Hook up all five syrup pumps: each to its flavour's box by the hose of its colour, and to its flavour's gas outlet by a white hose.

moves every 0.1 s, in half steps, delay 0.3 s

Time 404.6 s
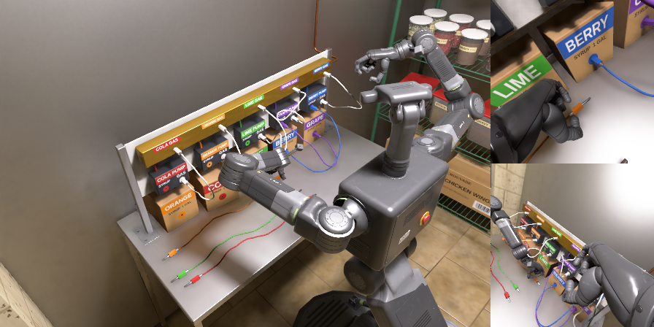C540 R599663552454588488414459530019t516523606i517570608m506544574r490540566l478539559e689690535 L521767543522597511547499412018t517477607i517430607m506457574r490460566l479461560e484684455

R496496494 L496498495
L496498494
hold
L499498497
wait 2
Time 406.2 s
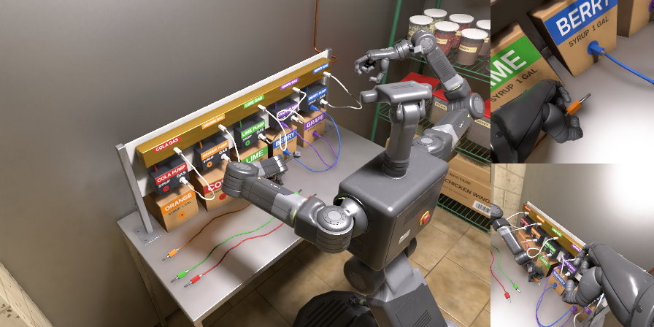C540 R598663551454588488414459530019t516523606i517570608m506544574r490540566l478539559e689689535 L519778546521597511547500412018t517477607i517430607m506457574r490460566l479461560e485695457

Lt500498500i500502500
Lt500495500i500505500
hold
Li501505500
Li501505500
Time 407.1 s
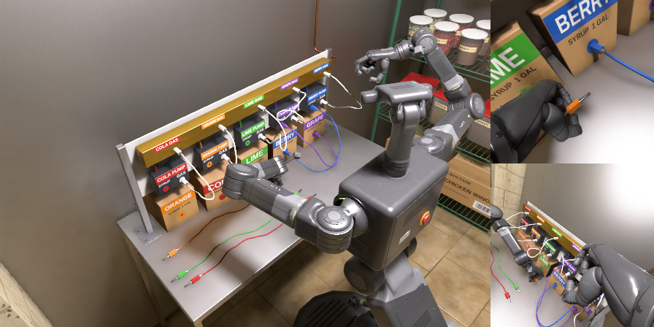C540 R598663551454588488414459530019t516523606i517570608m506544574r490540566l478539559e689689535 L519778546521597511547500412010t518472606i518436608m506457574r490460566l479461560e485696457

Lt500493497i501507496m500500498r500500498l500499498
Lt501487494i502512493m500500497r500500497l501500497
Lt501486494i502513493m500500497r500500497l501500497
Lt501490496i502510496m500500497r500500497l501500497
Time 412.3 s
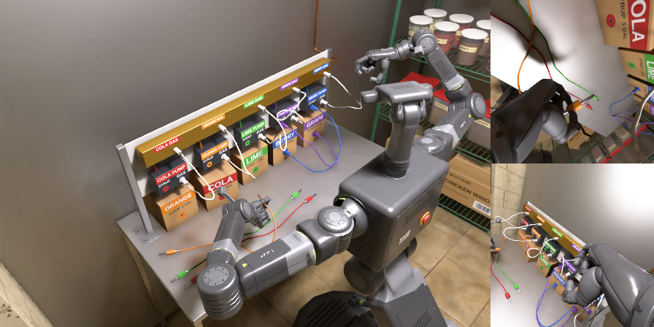C540 R598663551454588488414459530019t516523606i517570608m506544574r490540566l478539559e690689535 L507739475569515571526403495004t517467606i518440608m506455563r490457556l478458551e477693362

L425448502
L417448525
L424460555500500500500
L436478575t501494496
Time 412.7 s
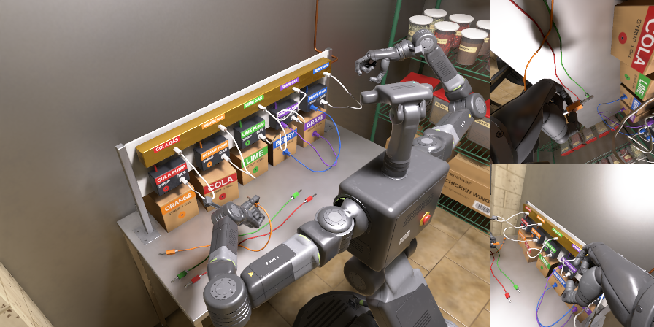C540 R598663551454588488414459530019t516523606i517570608m506544574r490540566l478539559e690689535 L498733471558504581506400501004t517467606i518440608m506455563r490457556l478458551e481693356

L445488580t502493496i502509496e457486579
R499500502 L452494572t501495497i501507497e467486573
L455496565e473488569
L460498556
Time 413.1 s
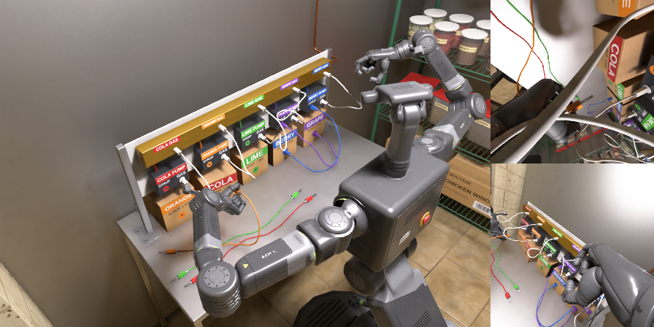C540 R598663551454588488414459530019t516523606i517570608m506544574r490540566l478539559e690689535 L483724481558504581505400501004t517467606i518440608m506455563r490457556l478458551e475692366

L466498543
L476500528
L488498514
L496498503
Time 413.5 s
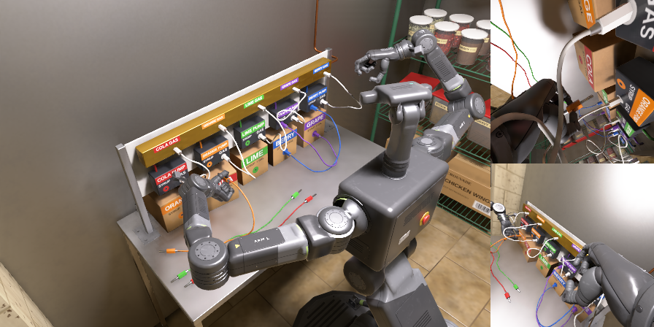C540 R598663551454588488414459530019t516523606i517570608m506544574r490540566l478539559e690689535 L473724495558504581505400501004t518467606i518441608m506455563r490457556l478458551e469689380

hold
hold
hold
hold
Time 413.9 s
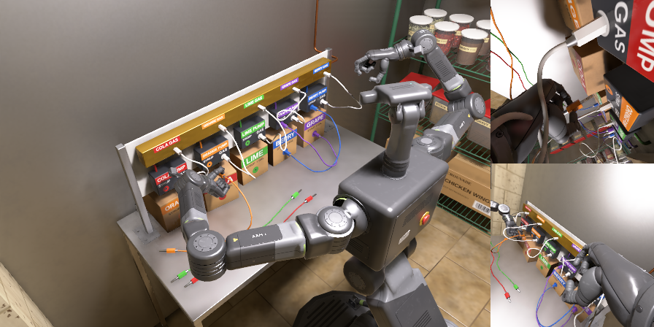C540 R598663551454588488414459530019t516523606i517570608m506544574r490540566l478539559e690689535 L470724499558504581505400501004t518467606i518441608m506455563r490457556l478458551e468689385

L500500500
L499500502
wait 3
L494500508501502503500
L488500519504506505500
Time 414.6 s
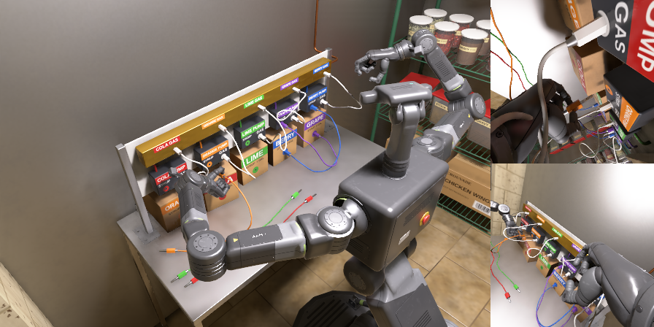C540 R598663551454588488414459530019t516523606i517570608m506544574r490540566l478539559e690689535 L470724499558504581505400501004t518467606i518441608m506455563r490457556l478458551e468689385

L484500523506508505500
L485500521506508505500
L487498516
L489498512
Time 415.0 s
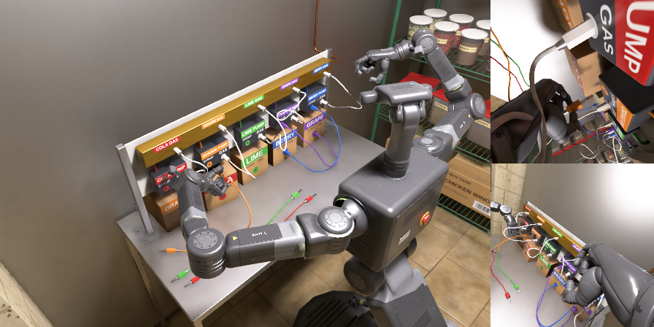C540 R598663551454588488414459530019t516523606i517570608m506544574r490540566l478539559e690689535 L468724501560503580507400499004t518467606i518441608m506455563r490457556l478458551e467689387

L491498509
L492500507
L493500505
L495498506
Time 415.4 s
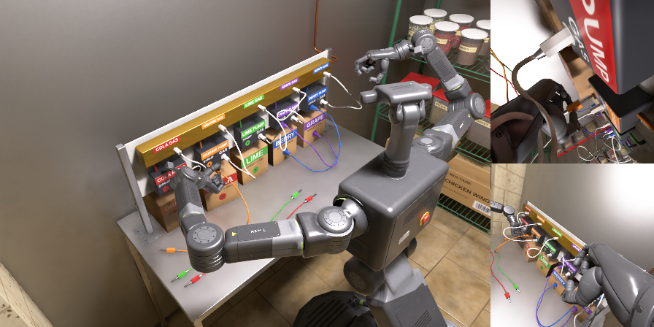C540 R598663551454588488414459530019t516523606i517570608m506544574r490540566l478539559e690689535 L466724504562503578509400497004t518467606i518441608m506455563r490457556l478458551e466690391

L495498506
L495500506
hold
L497498501
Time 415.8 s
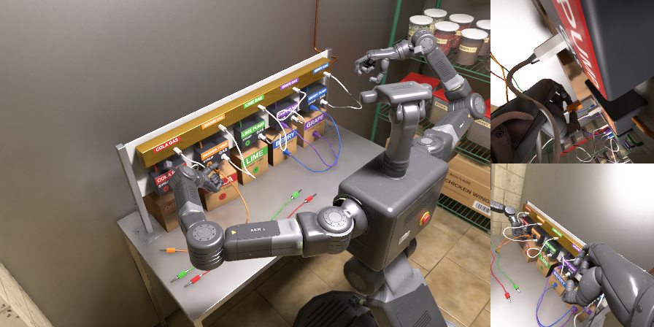C540 R598663551454588488414459530019t516523606i517570608m506544574r490540566l478539559e690689535 L465724506562503579509400497004t518467606i518441608m506455563r490457556l478458551e466690393

Lt501494496
Lt501492496i502509496
Lt500495497i501507497
Lt501493496i502508496
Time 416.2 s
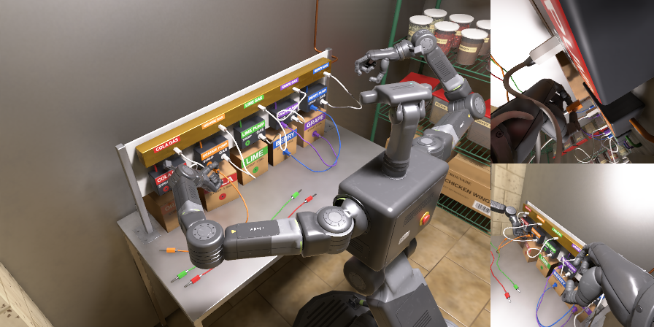C540 R598663551454588488414459530019t516523606i517570608m506544574r490540566l478539559e690689535 L464724507562503579509400497004t517467606i518441608m506455563r490457556l478458551e466690394

L495496504t501489494i502512494
L493494510
L491494513t501487493i502514493
L489494512t502486492i503515492
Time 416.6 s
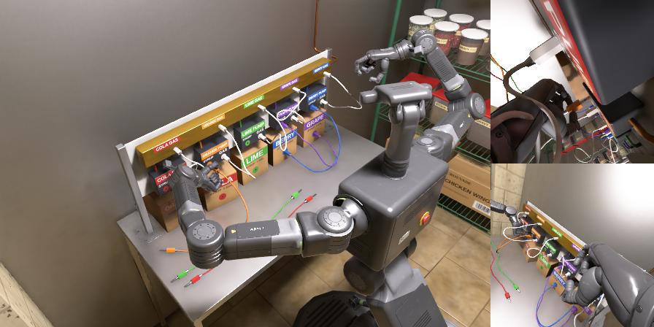C540 R598663551454588488414459530019t516523606i517570608m506544574r490540566l478539559e690689535 L464724507562503579509400497004t517467606i519441608m506455563r490457556l478458551e466690394

L486494515t503483490i504518490
L483494516t504481488i504520488
L481494519t504479487i505522486
L481494519t504477485i505524483
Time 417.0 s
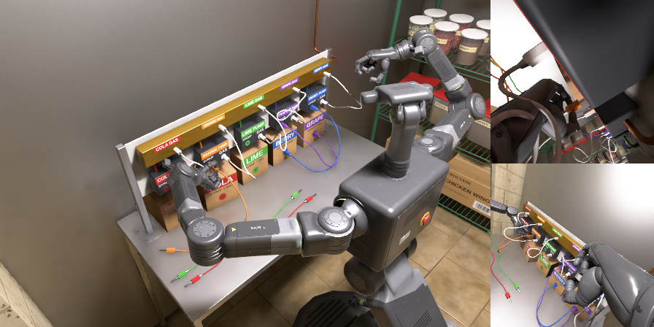C540 R598663550454588488414459530019t516523606i517570608m506544574r490540566l478539559e690689535 L463723508562503578509400497003t516466606i518441608m506455563r490457556l478458551e466690397

L478492520t505475484i506526481
L477492519
L477492519
hold
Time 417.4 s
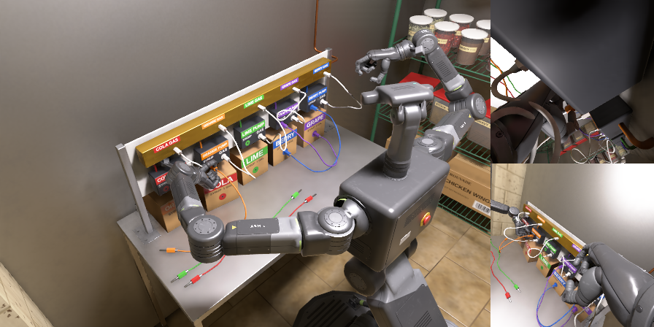C540 R599663550454588488414459530019t516523606i517570608m506544574r490540566l478539559e690689535 L462723510562503578508400498002t516465605i518440608m506455563r490457556l478458551e465691399

hold
hold
L490492506
L491492504
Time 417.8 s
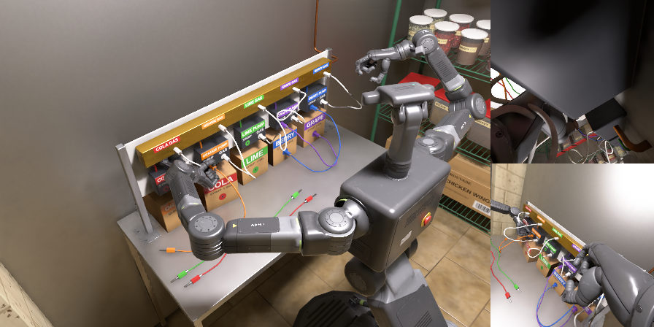C540 R599663551454588488414459530019t516523606i517570608m506544574r490540566l478539559e689689535 L460723511562503578508400498002t515464605i518440608m506455563r490457556l478458551e465691402

L495494502
L496496498e500492496
L500496496
L501498494
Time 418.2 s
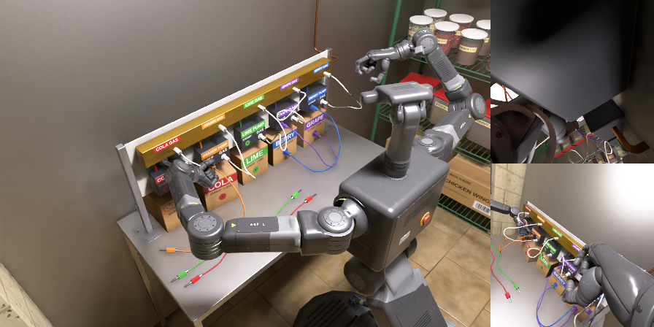C540 R599663551454588488414459530019t516523606i517570608m506544574r490540566l478539559e690689535 L460723512562503578508400497002t516464605i518440608m506455563r490457556l478458551e465691402

hold
hold
hold
L501498498t503483490i504519488
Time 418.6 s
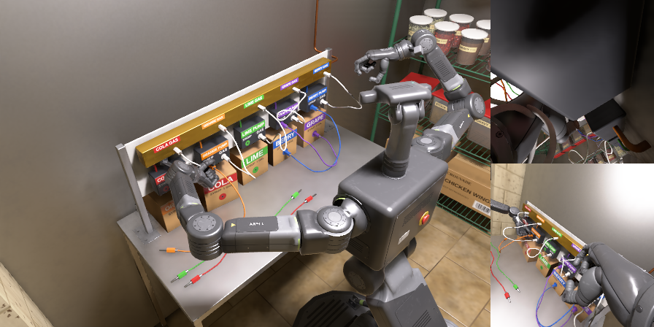C540 R598663551454588488414459530019t516523606i517570608m506544574r490540566l478539559e690689535 L460724511562503579509400497002t517464605i518440608m506455563r490457556l478458551e465690400

L500500500t501496498i501505498
Lt500501500i500500501
Lt500501500i500499500
L501500494t500502500i500499499
L498498486t500502499i500499499
L497498476t500507500i499494499m500501503r500501502l500501501
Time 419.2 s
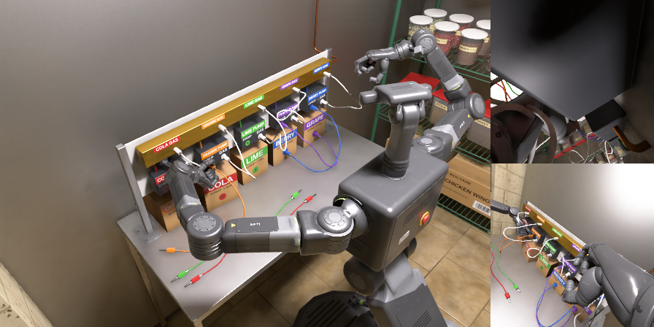C540 R598663551454588488414459530019t516523606i517570608m506544574r490540566l478539559e690689535 L460724511562503579509400497004t517466606i518439609m506455563r490457556l478458551e465690400

L495498466t500510501i499491499m500501507r500503503l501503503
L499498459t500507501i499492499m500502507r500502506l501502505
L505498455i500497500m500500506r500501504
L517498459i500501500m500500505l500500502
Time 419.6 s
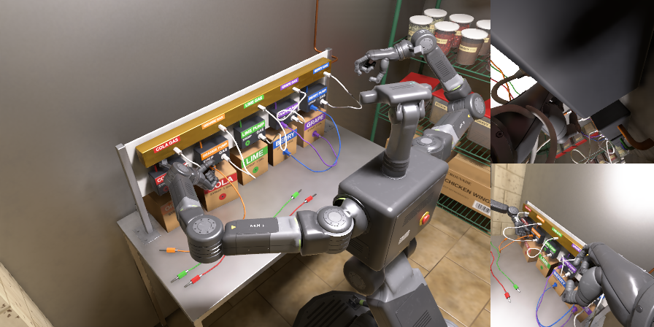C540 R598663551454588488414459530019t516523606i517570608m506544574r490540566l478539559e690689535 L460724508562503579509400497011t517471605i518434608m506456564r490458557l478459551e466690398

L524498463r500500502l500500502
L529498465
L530498464m500500501r500500502
L534500459r500500502l501500502
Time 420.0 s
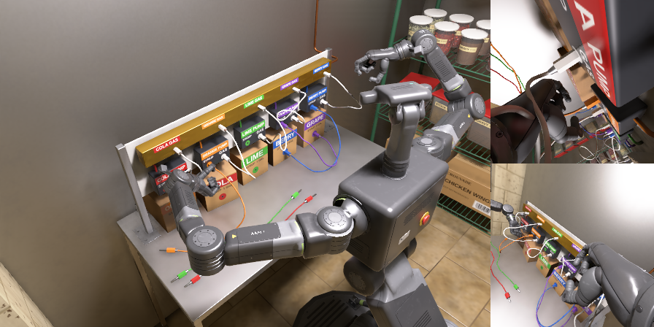C540 R598663551454588488414459530019t516523606i517570608m506544574r490540566l478539559e690689535 L462724499562503579509400497018t517476606i517430608m506457573r490459562l478461556e467691389

L539500455r500500502
L544502453r500500502
L548502450l500500501
L550502451
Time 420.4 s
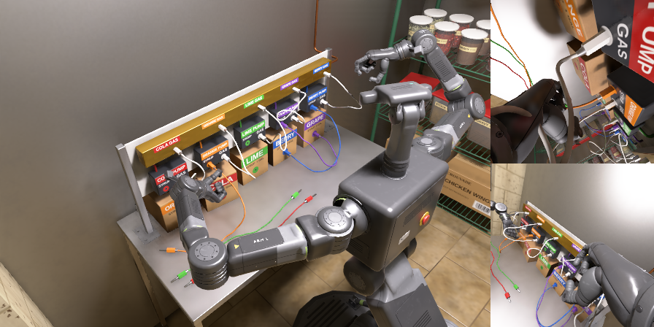C540 R598663551454588488414459530019t516523606i517570608m506544574r490540566l478539559e690689535 L469724492562503579509400496018t517476606i517430608m506457574r490460564l479461558e469691380

L552504452
L553506453
L557508455499502502500
L565508457495508509500
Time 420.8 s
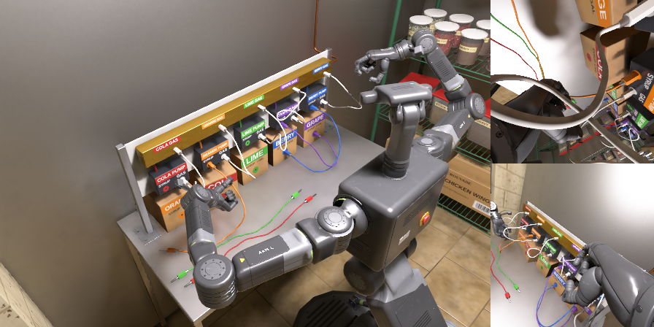C540 R598663551454588488414459530019t516523606i517570608m506544574r490540566l478539559e690689535 L478724483562503579509400497018t517476606i517430608m506457574r490460566l479461559e473692368

L569510461492516516500
L568512472492520520500
L565514484490522524500
L559516494488524528500
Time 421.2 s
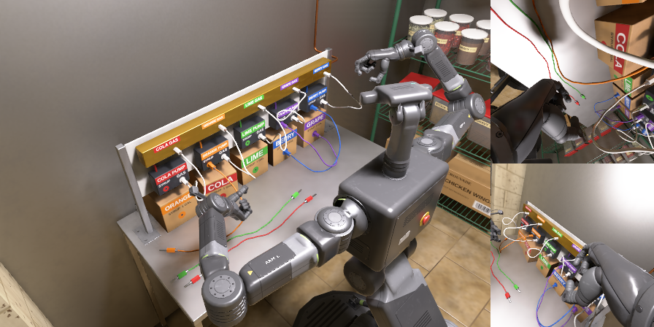C540 R598663551454588488414459530019t516523606i517570608m506544574r490540566l478539559e690689535 L492726472564507576513401498018t517476606i517430608m506457574r490460566l479461559e479693358

L550516503488526528500
L544514511488526528500e468486549
Re498500499 L540514518488526528500e467480560
L536514521490524529500
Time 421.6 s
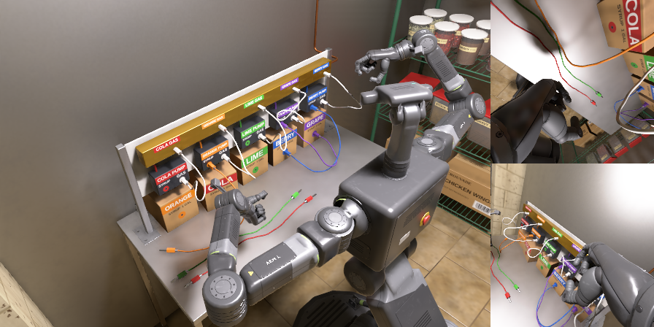C540 R598663551454588488414459530019t516523606i517570608m506544574r490540566l478539559e690689535 L506730468573525564531405502018t517476606i517430608m506457574r490460566l479461559e479692358

L533516524488524528500
L531514527489524526500
L529516531489524526500
L528516533490524529500
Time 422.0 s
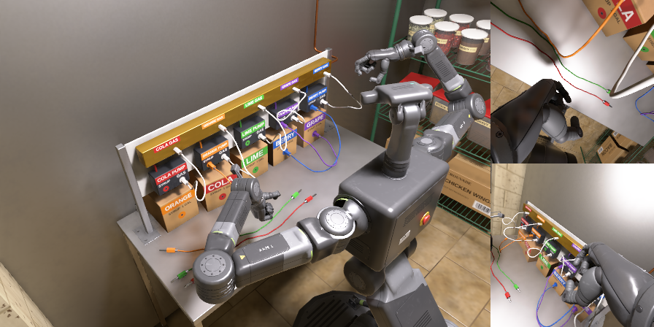C540 R598663551454588488414459530019t516523606i517570608m506544574r490540566l478539559e690689535 L513734470576542550548412502018t517476606i517430608m506457574r490460566l479461559e473689370

L527516534490524529500
L526516536492524529500e492470604
L524516537494524529500e500472601
L523518539501524528500e505478590
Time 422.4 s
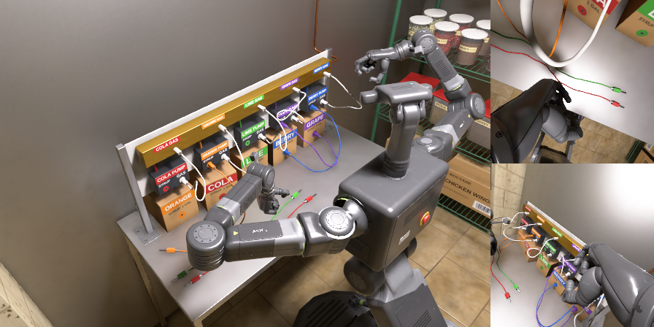C540 R598663551454588488414459530019t516523606i517570608m506544574r490540566l478539559e690689535 L520738476573561532564423499018t517476606i517430608m506457574r490460566l479461559e467685389

Re501496498 L523520539509526527500
L523520539511524526500
L523520539511524526500
L523522539513524527500
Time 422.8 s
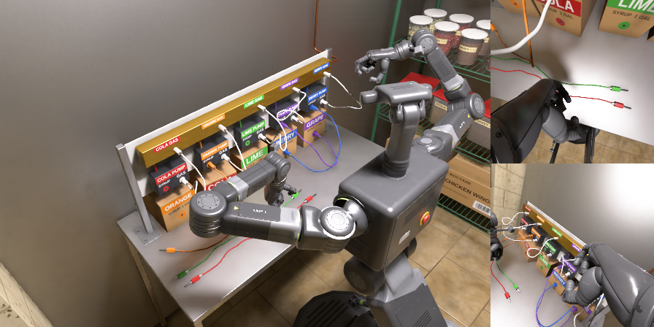C540 R598663551454588488414459530019t516523606i517570608m506544574r490540566l478539559e689690535 L525742483563576518578438488018t517476606i517430608m506457574r490460566l479461559e466680410

L520522540513524527500
L519524541512524529500
L516524542510524528500
L518526543511524526500
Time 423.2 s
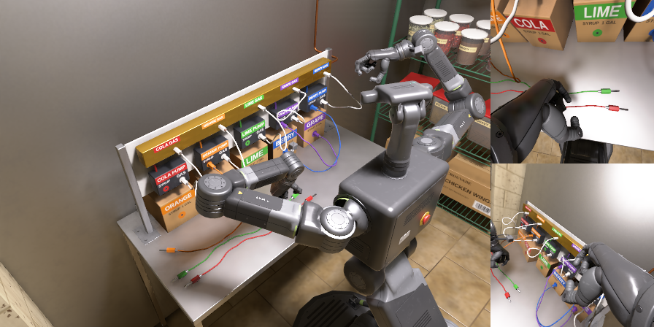C540 R598663551454588488414459530019t516523606i517570608m506544574r490540566l478539559e690689535 L530748493548587514585458467018t517476606i517430608m506457574r490460566l479461559e469679426

L517528540513524527500
L518528539513524527500
L515528537512522524500e534506556
Re500500500 L513534536510520521500e533512550
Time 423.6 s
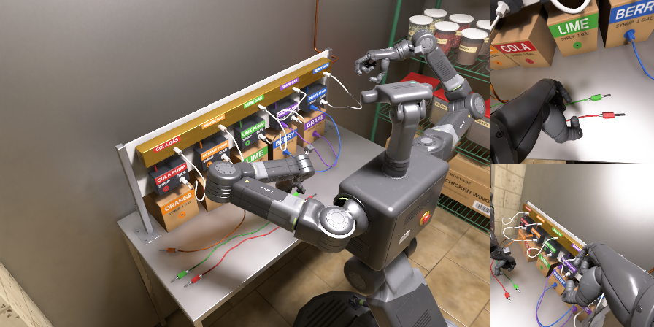C540 R598663551454588488414459530019t516523606i517570608m506544574r490540566l478539559e690689535 L534754502533594514583478449018t517476606i517430608m506457574r490460566l479461559e475680440

L512538533507516517500
L509538527505510512500
L503536515
L500520504
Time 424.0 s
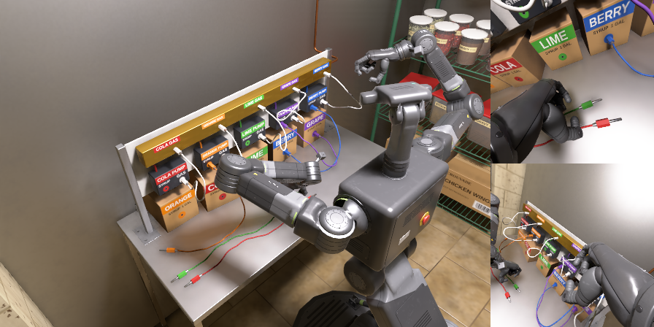C540 R598663551454588488414459530019t516523606i517570608m506544574r490540566l478539559e689690536 L536761510519597517576496435018t517476606i517430608m506457574r490460566l479461559e481682451

L498506499
hold
hold
hold
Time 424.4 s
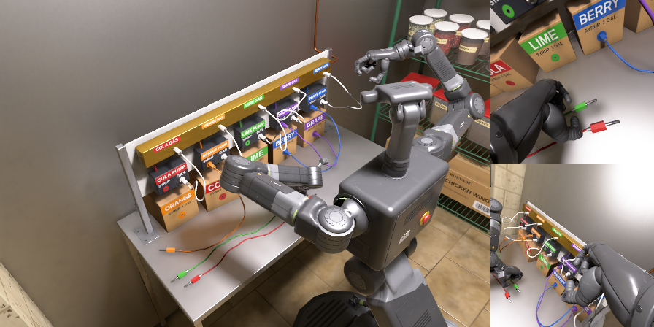C540 R598663551454588488414459530019t516523606i517570608m506544574r490540566l478539559e689689535 L537767513516597518574500433018t517476606i517430608m506457574r490460566l479461559e484687456

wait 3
L499498497
hold
hold
L489510508501502498500
L480526517
L479540519500502500500e499520502
L487546516500504500500e505524507
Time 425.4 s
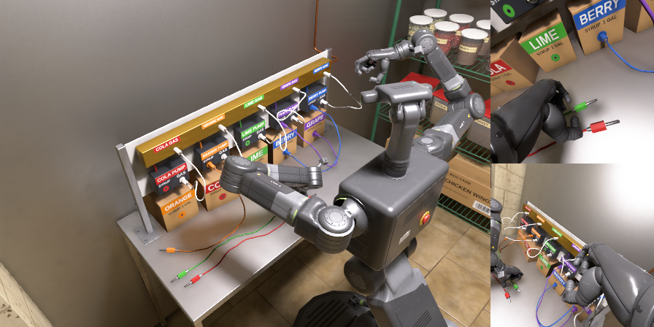C540 R598663551454588488414459530019t516523606i517570608m506544574r490540566l478539559e689689535 L537767513516597518574500433018t517476606i517430608m506457574r490460566l479461559e484687456

L495540509e505526507
L500530504e507522508
L500518500
hold
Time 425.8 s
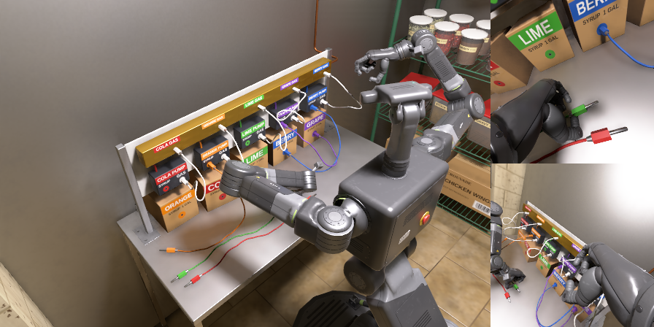C540 R598663551454588488414459530019t516523606i517570608m506544574r490540566l478539559e689690535 L534775517517597517573500431018t517476606i517430608m506457574r490460566l479461559e484691456

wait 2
Lt500498500i500502500
Lt500495500i500505500
hold
Li500505500
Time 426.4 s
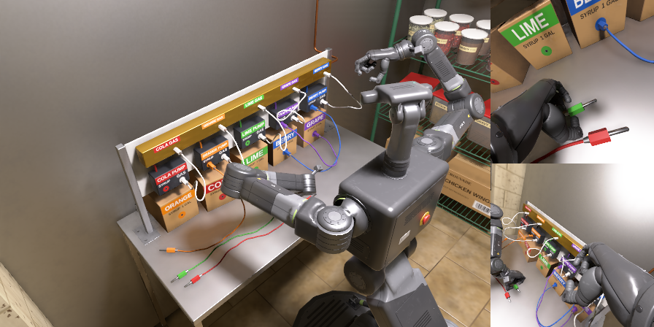C540 R598663551454588488414459530019t516523606i517570608m506544574r490540566l478539559e689690535 L534778518517597517573500431018t517476606i517430607m506457574r490460566l479461559e484694457

Li500505500
Lt500498500
Lt500498500i500505500
Lt500497500i500505500
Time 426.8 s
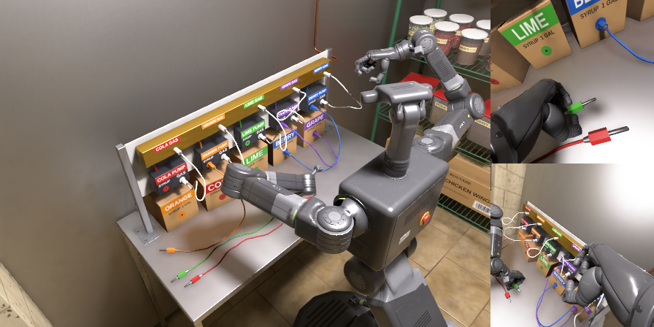C540 R598663551454588488414459530019t516523606i517570608m506544574r490540566l478539559e689690535 L534778518517597517573500431010t517472606i518436608m506457574r490460566l479461559e484694457

Lt500500501i500501500
Lt501495498i501504497m500500499r500500499l500500499
Lt501489495i502509494m500500497r500500497l501500497
Lt502486493i503513492
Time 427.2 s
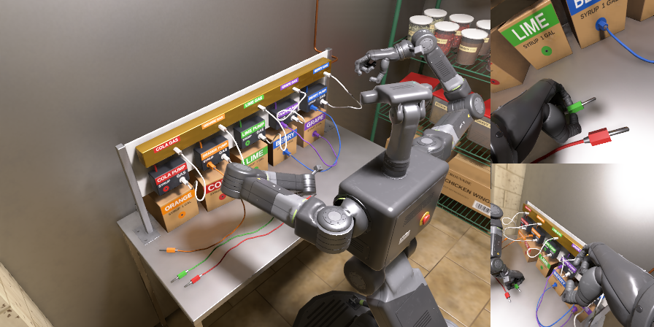C540 R598663551454588488414459530019t516523606i517570608m506544574r490540566l478539559e689690535 L534778518517597518573500431007t517470606i518440608m506457574r490460566l479461559e484694457

Lt501491496i502508496m500500497r500500497l501499497
Lt501495498i500505499m500500497r500500497l501499497
Lm500500497
Lt501493497i500507498m500500497r500500497l500500498
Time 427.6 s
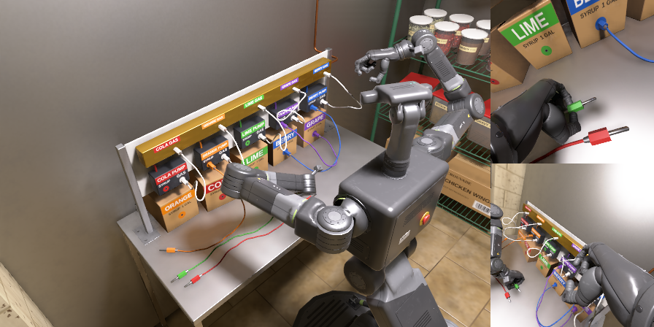C540 R598663551454588488414459530019t516523606i517570608m506544574r490540566l478539559e689690535 L534779518517597517573500431003t518468605i520442606m506457571r490460563l479461557e484694457

Lt501492496i501509497m500500497l500500498
Lt501490495i502510496m500500497r500499497l500500498
Lt501488493i502512494m500500497l500499498
Lt501486492i502513493
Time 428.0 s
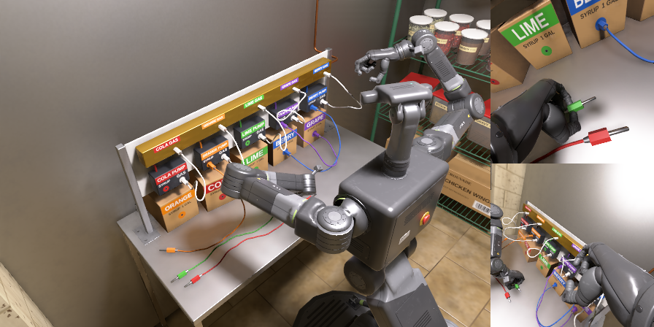C540 R598663551454588488414459530019t516523606i517570608m506544574r490540566l478539559e689690535 L534778518517597517573500431003t518467606i519441607m506457567r490460560l479460554e484694457

Lt501488493i501512494m500499498r499499498
Lt501493496i499507497l500499499
Lt501495497i498505498m500499499r500499499
Lr500498499
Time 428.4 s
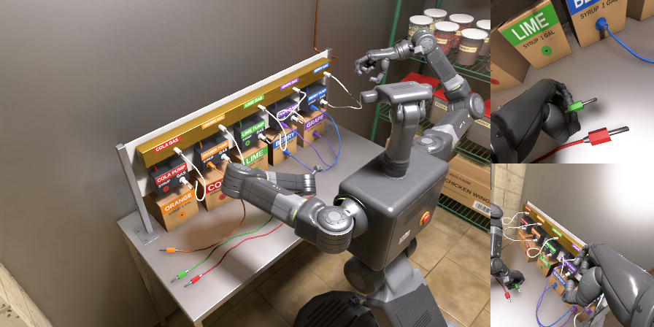C540 R598663551454588488414459530019t516523606i517570608m506544574r490540566l478539559e689690535 L534779518517597517573500431003t518467606i521441607m506456564r490459557l479459552e484694457

Lt501494496i501507497
Lt501495497i501507498r500499500
Lt500498499i500502499r500501500
Lt500501500i500499500
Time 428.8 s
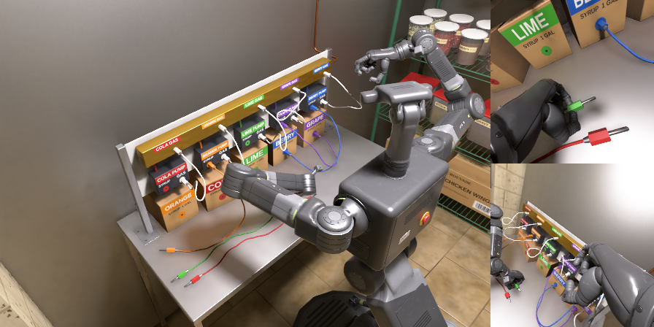C540 R598663551454588488414459530019t516523606i517570608m506544574r490540566l478539559e689690535 L534778518517597517573500431004t518467606i518440607m506455563r490457556l478458551e484694457

Lt500502500i500499500r500501500
Lt500502500i500499500
Lt500503500i500498499
Lt499506502i499494500m500501502r500501502l500501501
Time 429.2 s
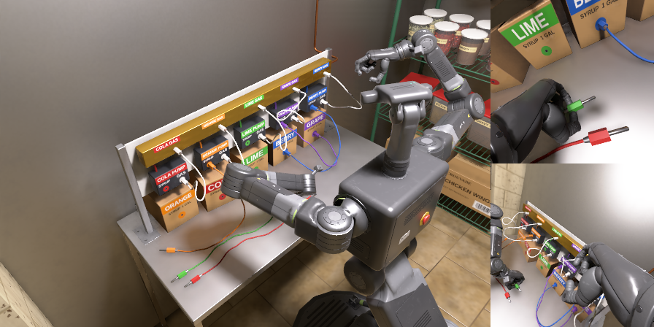C540 R598663551454588488414459530019t516523606i517570608m506544574r490540566l478539559e689690535 L534778518517597517573500431006t518468606i518439607m506455563r490458556l478458551e484694457

Lt499509501i499492500m500501506r500503503l500501503
Lt498510502i499494501r500501505l500501503
Lt499508500m500500506r500501504l501501506
Lt499505500m500500506r500500503l500500504
Lr500500502l500500503
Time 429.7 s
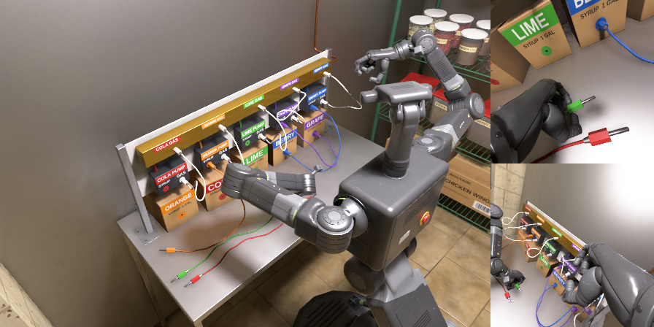C540 R598663551454588488414459530019t516523606i517570608m506544574r490540566l478539559e689690535 L534778518517597517573500431013t518473606i517433607m506456565r490459558l478459552e484694457

Lt500496500i501504499r500500504l501501502
Lt501489498i502510496m500500498r500499501l501501500
Lt501483496i502514494m500500497r500499498l501500498
Lt500500501i499495501m500500501r500500502l500500502
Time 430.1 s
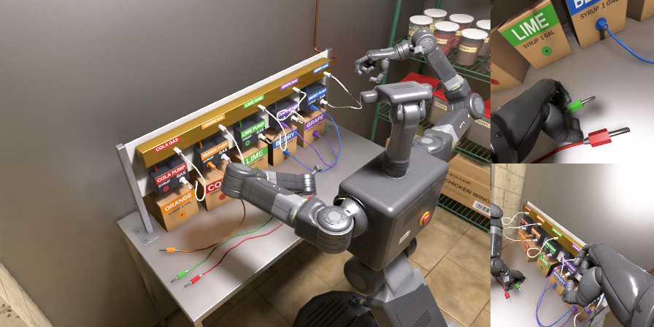C540 R598663551454588488414459530019t516523606i517570608m506544574r490540566l478539559e689690535 L534778518517597517573500431022t517480606i517430608m506457573r490460562l478460557e484694457

L500500500t499506502i498490504r500500502l500500502
Lt499508502i498489504
Lt499507502i499497501r500500501l500500501
hold
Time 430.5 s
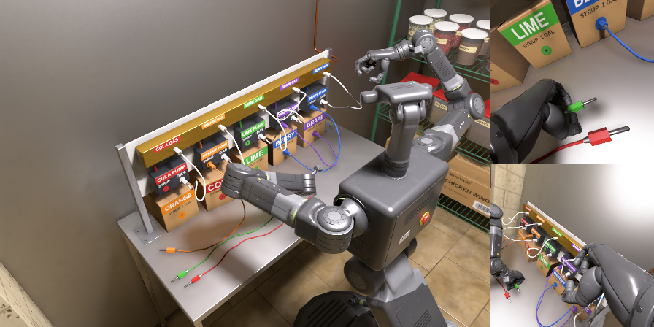C540 R598663551454588488414459530019t516523606i517570608m506544574r490540566l478539559e689690535 L534779518517597517573500431007t517470604i518439604m506457572r490460563l479461557e484695457

L499502497t500504502i500499501
hold
hold
hold
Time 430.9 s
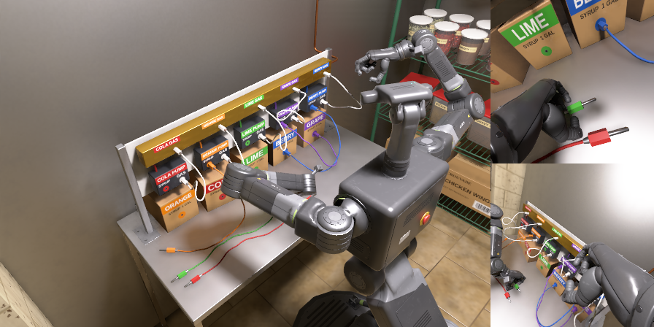C540 R598663551454588488414459530019t516523606i517570608m506544574r490540566l478539559e689690535 L534778518517597518573500431019t517477606i517430608m506456574r490460566l479461560e484694457

hold
Lt500502501
hold
Lt500501501
hold
hold
hold
hold
Li499500500
hold
Lt499500500
Li500501500
hold
hold
hold
hold
hold
hold
Lt500499500
hold
hold
hold
Li500499500
hold
hold
hold
hold
hold
hold
Li499500501
Lt499501501
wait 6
Lt500501501
hold
hold
Li499499500
hold
Li499498500
hold
hold
hold
hold
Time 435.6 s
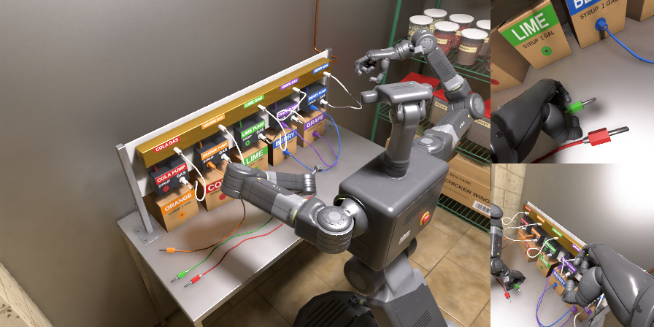C540 R598663551454588488414459530019t516523606i517570608m506544574r490540566l478539559e689690535 L534778518517597517573500431018t517476606i517430608m506456574r490460566l479461560e484694457

Li500500501
hold
hold
hold
Li499500500
hold
Li500501500
hold
hold
L499500497t499501500
L499498497
hold
hold
hold
Lt501499500
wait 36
Lt500501500i500499500
Lt500503500i500497500
hold
hold
hold
hold
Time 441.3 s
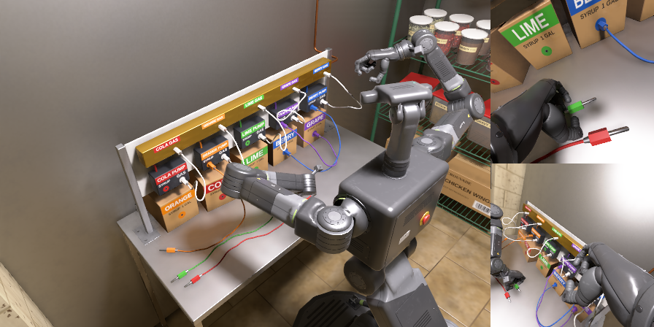C540 R598663551454588488414459530019t516523606i517570608m506544574r490540566l478539559e689690535 L534778518517597517573500431019t517477606i517429608m506456574r490460566l479461560e484694457

Lt500498500i500502500
Lt500495500i500505500
hold
Li501505500
